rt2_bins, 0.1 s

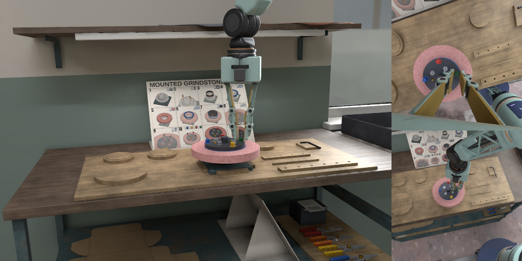R 576 337 123, 0 0 -100, -43 -90 0, 20. Base. Camera -510 732 381, 95 -21 -21, -23 -97 -3

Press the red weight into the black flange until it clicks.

0 128 128 129 128 128 128 215 128 128 128
